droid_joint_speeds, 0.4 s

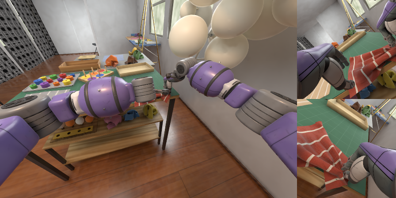R joints 116 24 -71 58 -114 60 -163, 743 -113 19, -1 4 -100, 96 29 0, 0, tips 12 41 122, 22 49 125, 5 53 125, -13 47 121. L joints 115 23 -81 102 19 -93 86, 655 39 66, 40 9 -91, -89 -21 -41, 43, tips 15 -18 124, 21 -76 125, 4 -76 125, -13 -77 122. Torso joints 247. Base. Head 0 37. Camera 219 0 363, 80 0 -60, 0 -100 0

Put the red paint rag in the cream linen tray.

[0.00, 0.00, 0.00, 0.01, -0.01, -0.02, 0.01, 1.00, 0.000, 0.000, 0.000, 0.000, 0.000, 0.000, 0.000, 0.000, 0.000, 0.000, 0.000, 0.000, -0.09, 0.04, -0.34, 0.36, -0.62, -0.20, 0.32, 0.55, 0.000, 0.000, 0.000, 0.000, 0.000, 0.000, 0.000, 0.000, 0.000, 0.000, 0.000, 0.000, -0.002, 0.000, 0.000, 0.000, 0.00, 0.00]
